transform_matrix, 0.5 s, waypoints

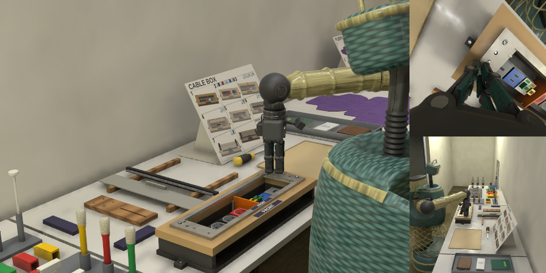R 551 -154 94, -1 -1 -100, -59 81 0, 7. Base. Camera -620 964 698, 77 -57 -30, -60 -80 -2
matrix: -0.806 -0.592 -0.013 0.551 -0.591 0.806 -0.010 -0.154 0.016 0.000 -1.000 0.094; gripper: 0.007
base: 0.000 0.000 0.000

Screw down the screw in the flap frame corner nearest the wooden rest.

matrix: -0.928 0.371 -0.010 0.551 0.371 0.928 -0.007 -0.143 0.007 -0.010 -1.000 0.094; gripper: 0.000
